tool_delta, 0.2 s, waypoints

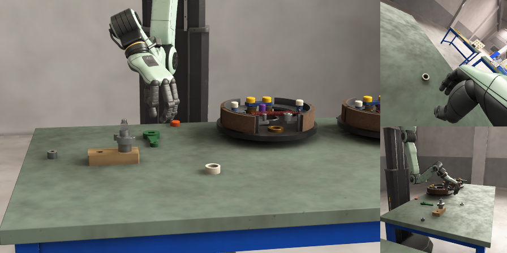R -80 381 1557, 1 100 0, 63 -1 -78, 41, tips 20 26 149, 31 86 150, 8 86 150, -13 48 79. Base. Camera 1349, 0 26 97, 100 0 0

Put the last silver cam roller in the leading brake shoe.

R409416496501499496501t500500500i500500500m500500500r500500500 B500500500
